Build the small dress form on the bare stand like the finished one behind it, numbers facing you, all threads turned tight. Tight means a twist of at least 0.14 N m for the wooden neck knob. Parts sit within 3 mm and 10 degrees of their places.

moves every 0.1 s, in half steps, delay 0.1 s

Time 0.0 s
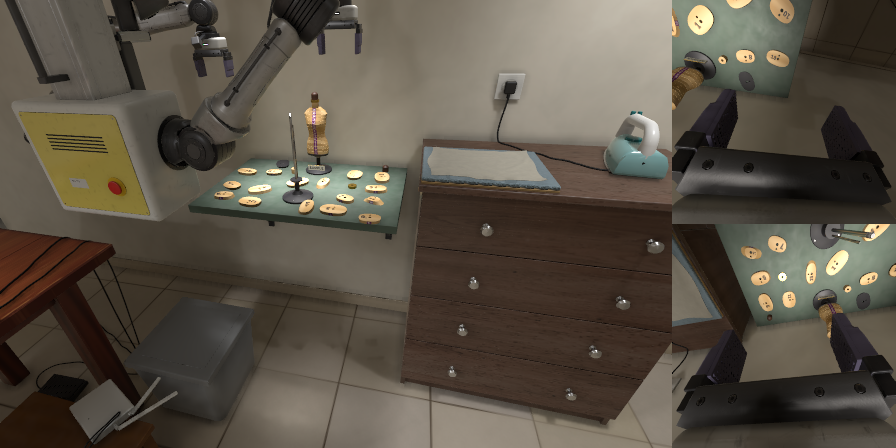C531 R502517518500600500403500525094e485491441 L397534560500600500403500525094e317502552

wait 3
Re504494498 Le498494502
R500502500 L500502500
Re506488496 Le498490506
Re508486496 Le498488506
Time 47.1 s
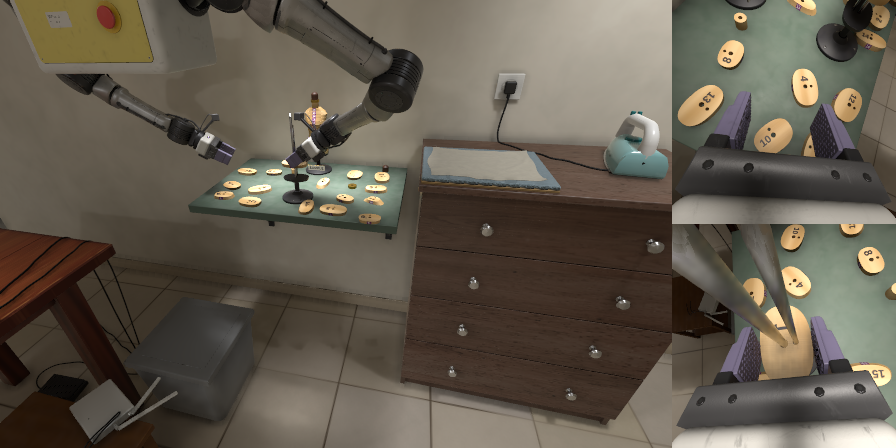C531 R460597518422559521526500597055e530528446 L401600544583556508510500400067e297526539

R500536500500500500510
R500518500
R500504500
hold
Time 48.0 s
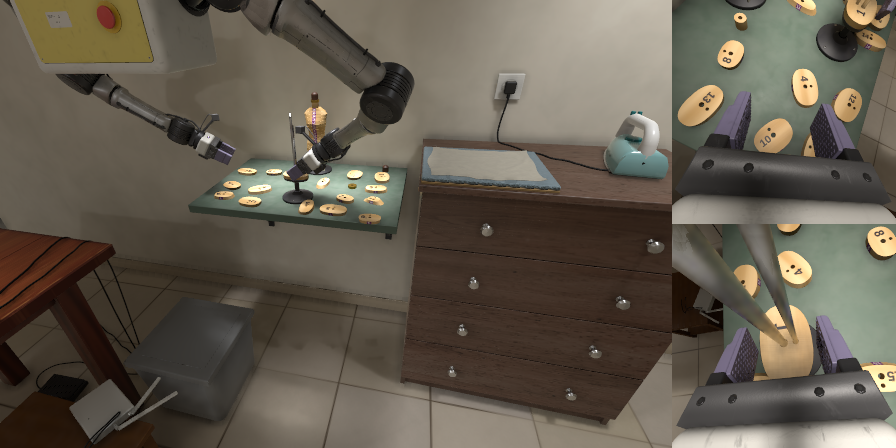C531 R460606518422559521526500597065e526533447 L401600544583556508510500400067e297526539

R546480488
R566476472500502500500
R574478458500504500507e532452456
R568498440500506500500
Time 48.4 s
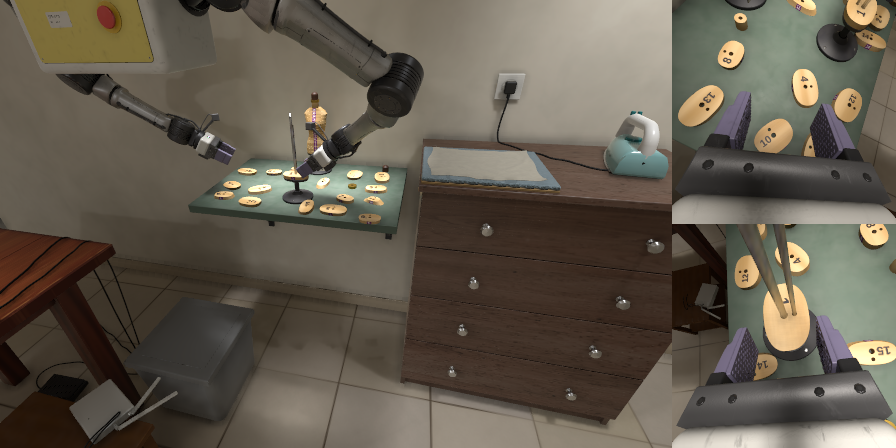C531 R471602513422559522527500596065e530528442 L401600544583556508510500400067e297526539

R562520426
R558532420500504500500
R556530426500504500500
R554528440500504500500
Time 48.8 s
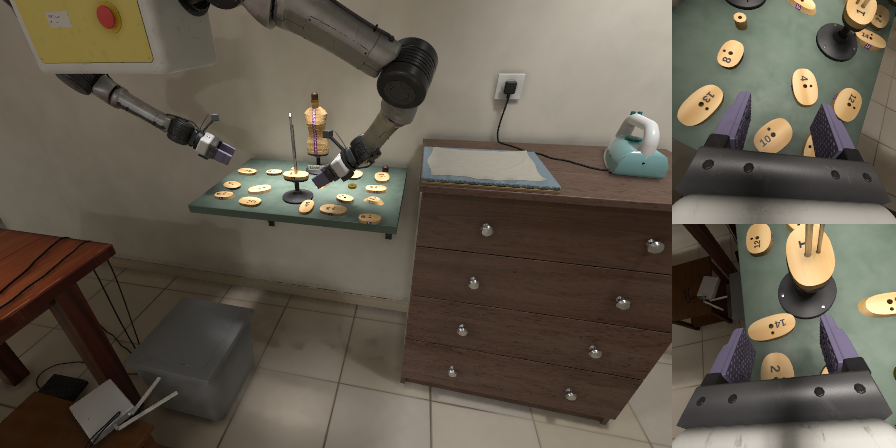C531 R485606498423559525531500595072e534521431 L401600544583556508510500400067e297526539

R546526454
R528524472
R514522488
R504514496
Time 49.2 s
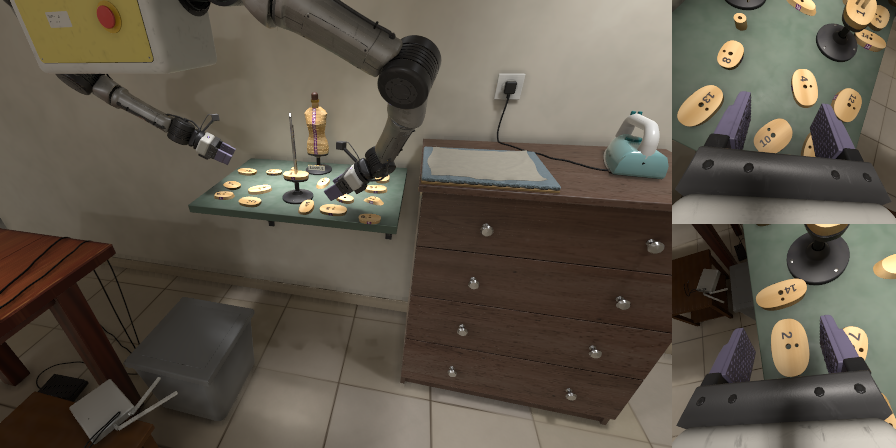C531 R493611489423559526532500595072e533520425 L401600544583556508510500400067e297526539

R500506500498502500500
hold
R500500500500500500500
hold
hold
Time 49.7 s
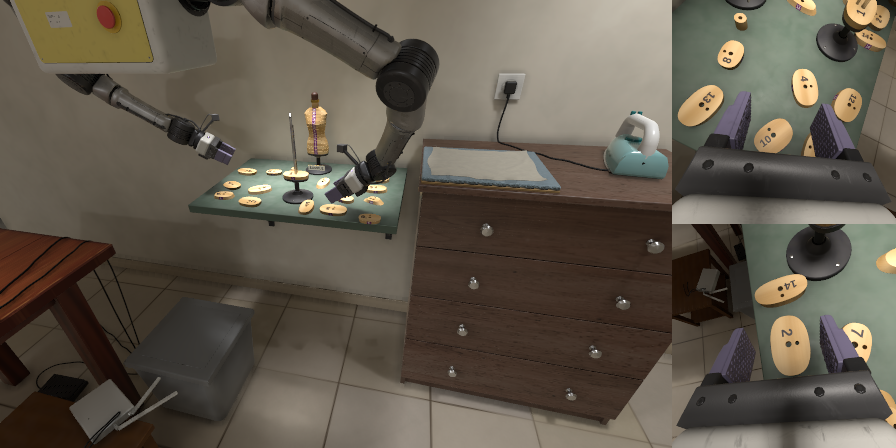C531 R493612489423559526532500595072e532522425 L401600544583556508510500400067e297526539

R494518502
R490538504500498500495
R490550504
R496550502
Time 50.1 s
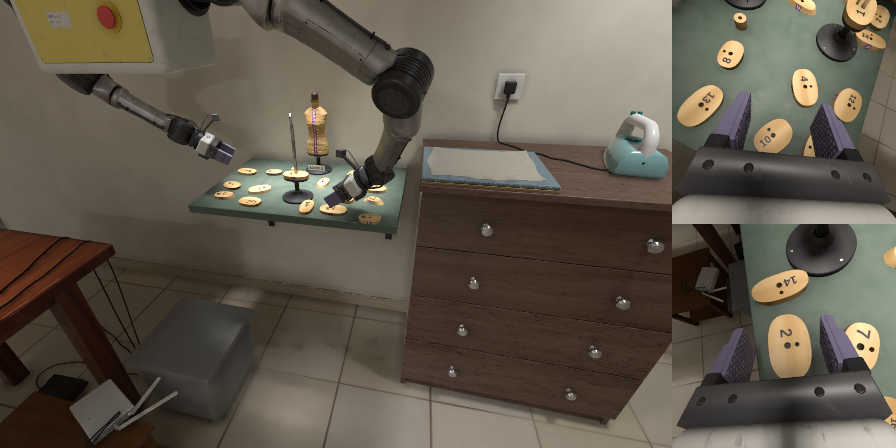C531 R492618489423559525532500595072e531525426 L401600544583556508510500400067e297526539

R500538498
R500524498
R500512500
hold
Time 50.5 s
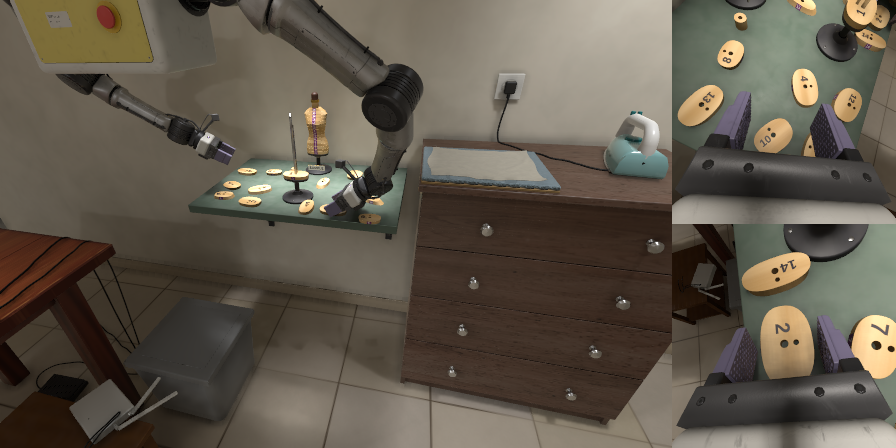C531 R492625489423559525532500595067e526532428 L401600544583556508510500400067e297526539

hold
R500498500500500500494
hold
R500500500
hold
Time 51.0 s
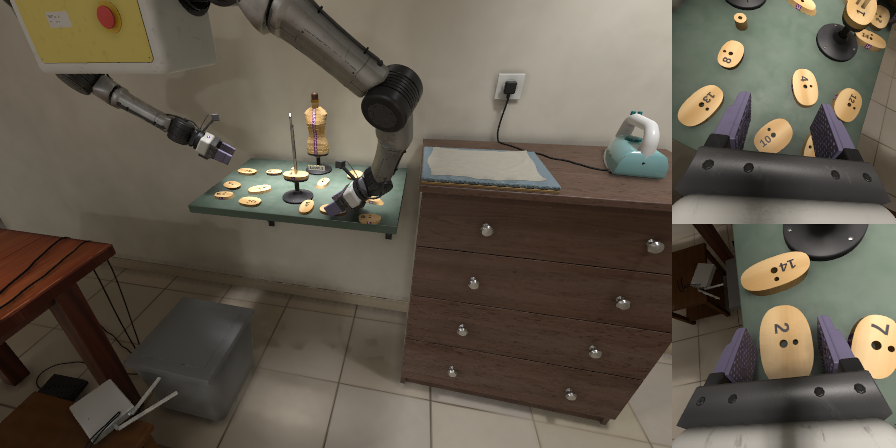C531 R492625489423559525531500595067e526532429 L401600544583556508510500400067e297526539

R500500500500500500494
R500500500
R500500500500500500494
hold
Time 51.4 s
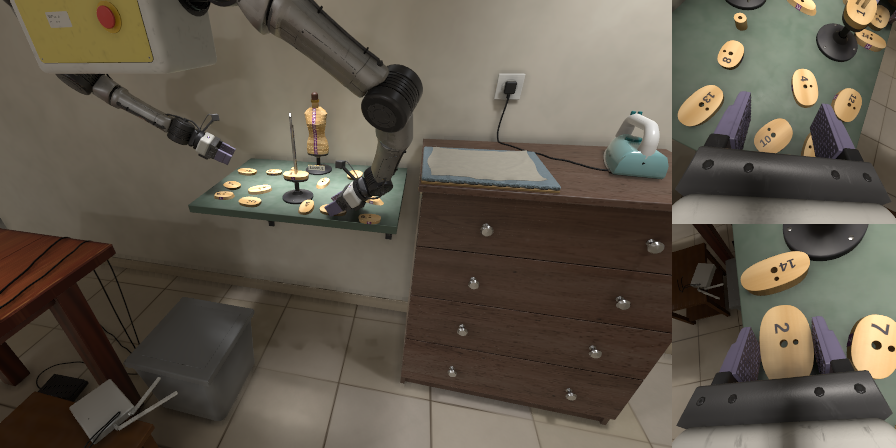C531 R492625489423559525532500595057e526532429 L401600544583556508510500400067e297526539

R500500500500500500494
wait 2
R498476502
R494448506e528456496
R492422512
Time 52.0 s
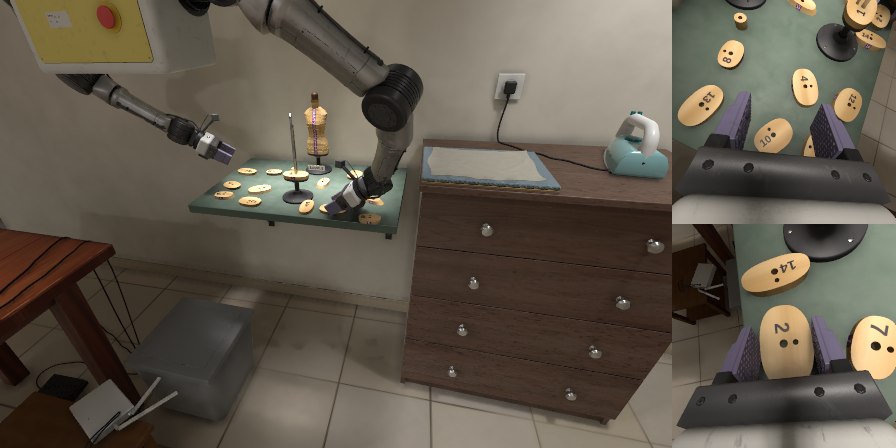C531 R491623489423559525532500595056e527531428 L401600544583556508510500400067e297526539

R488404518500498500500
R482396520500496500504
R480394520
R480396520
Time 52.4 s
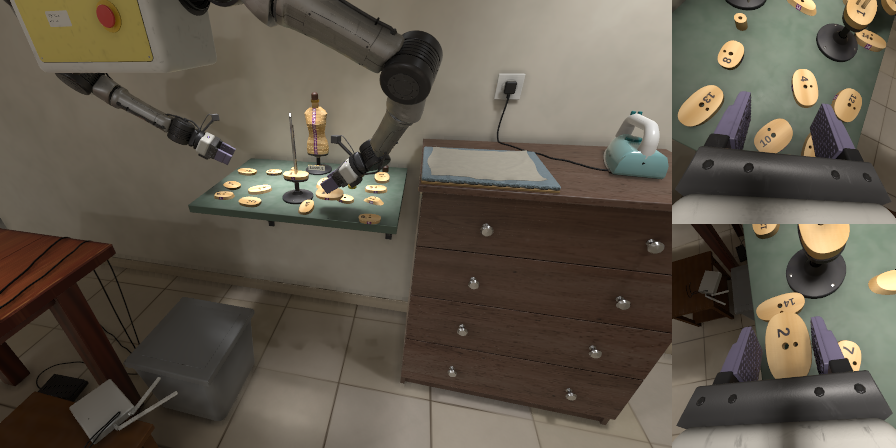C531 R489604493423559524530500595051e535516427 L401600544583556508510500400067e297526539

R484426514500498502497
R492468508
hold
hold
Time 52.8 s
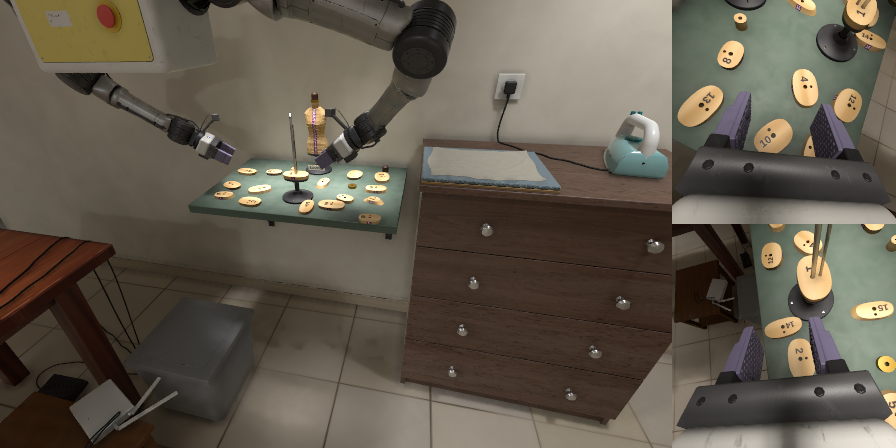C531 R486588496423559524529500596052e539507426 L402600544583556508510500400067e297526539

hold
R504520502498500490520
R506542504496500482500
R508556506492500474500
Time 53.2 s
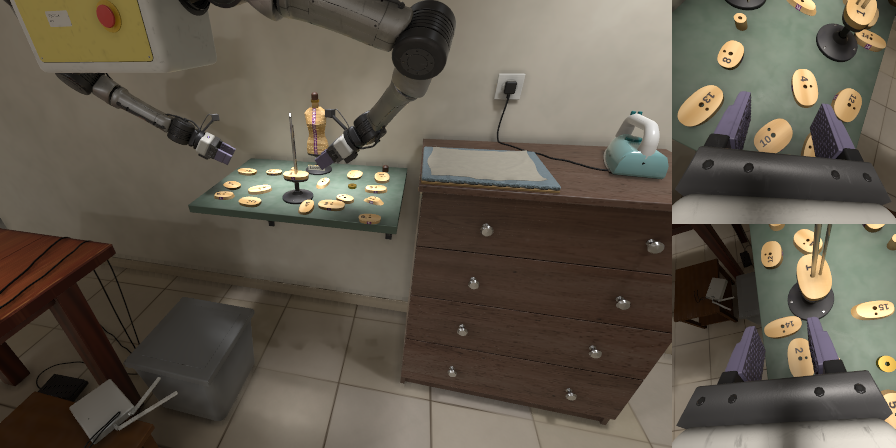C531 R486590496424561523529500596049e539507427 L402600544583556508510500400067e297526539

R510560506490500466500
R512556506490500462500
R512552504490500464500
R512548504490500468500
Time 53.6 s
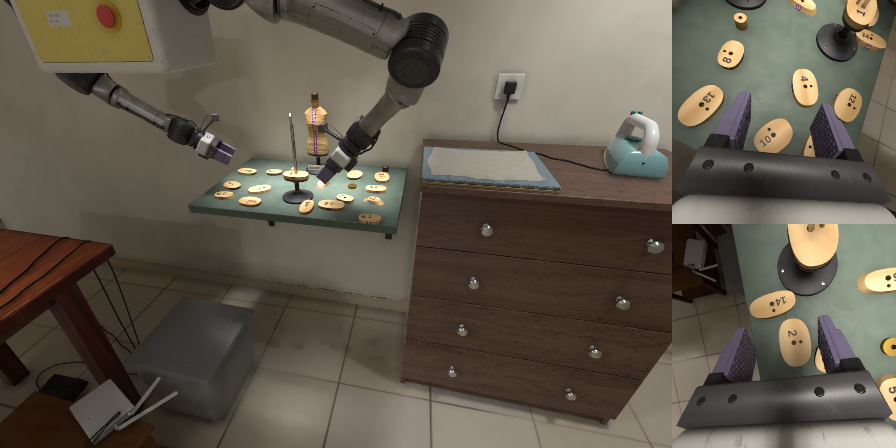C531 R488602497441578518529500596069e538512432 L401600544583556508510500400067e297526539

R508546504492500472500
R506538502494500480500
R504528500496500488500
R504516500
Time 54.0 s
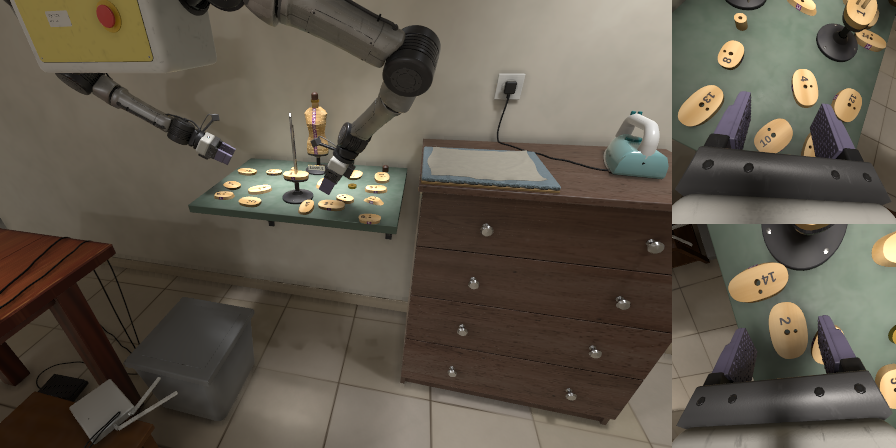C531 R490612498457589513529500596069e536517436 L401600544583556508510500400067e297526539

R502506500500500498500
hold
hold
R494520500
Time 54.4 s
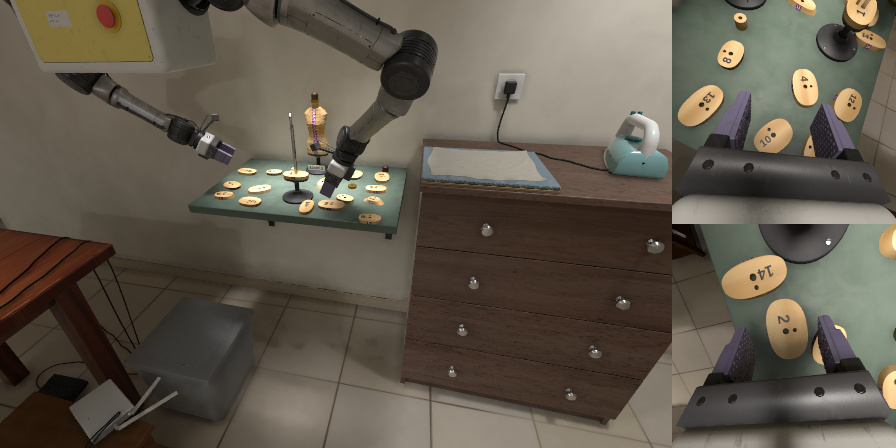C531 R490614498460591512529500596069e535518437 L401600544583556508510500400067e297526539

R490540502
R490548502
R496548500
R500538498
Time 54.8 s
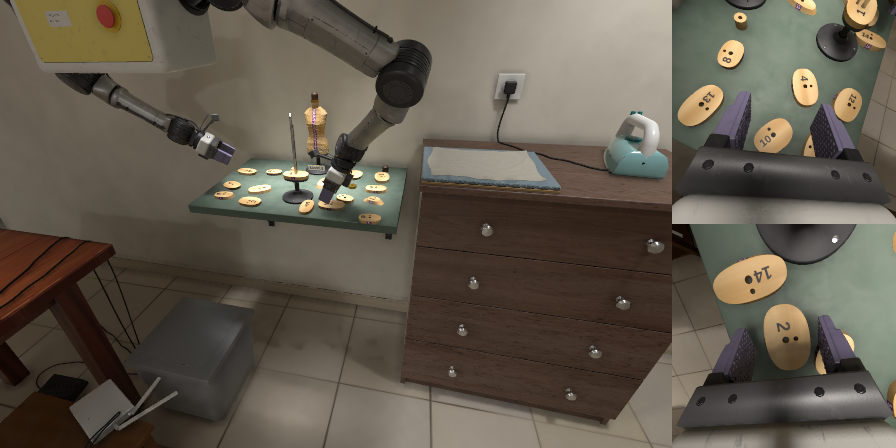C531 R489621498459591512529500596069e533523439 L401600544583556508510500400067e297526539

R500524500
hold
hold
R500500500500500500494
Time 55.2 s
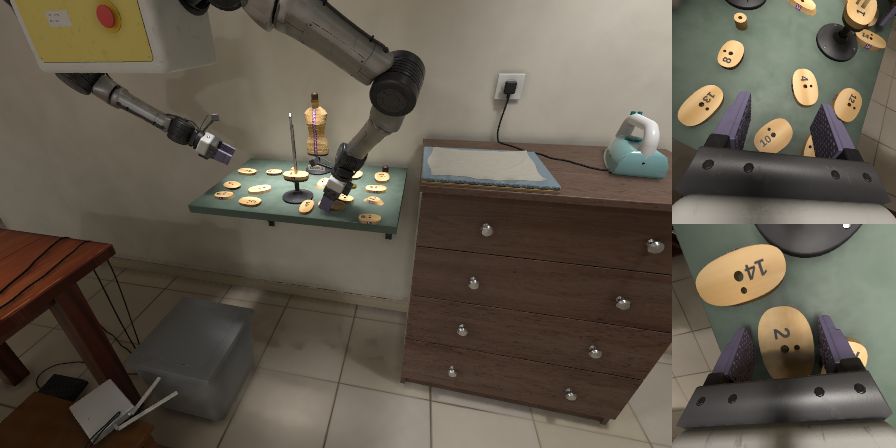C531 R488627498459591512529500596069e530527440 L401600544583556508510500400067e297526539

hold
hold
R500500500500500500494
R500500500500500500494
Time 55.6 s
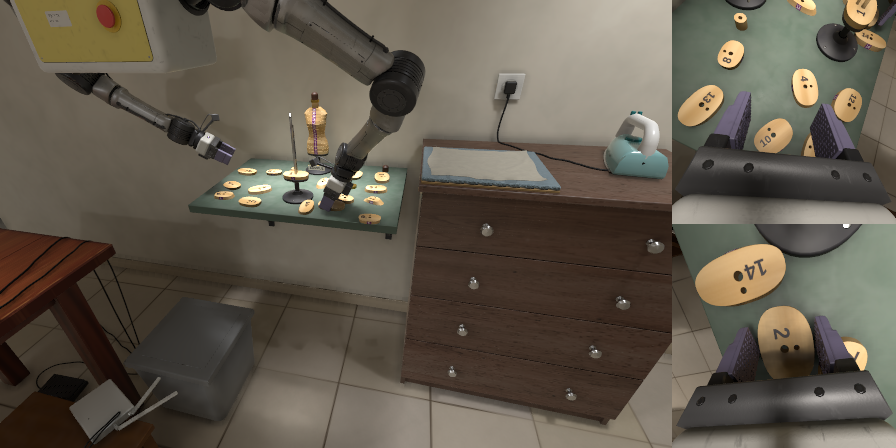C531 R488627498459591512529500596059e530527440 L401600544583556508510500400067e297526539

R500500500500500500494
hold
hold
R500500500500500500494
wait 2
R500478498
R502458492
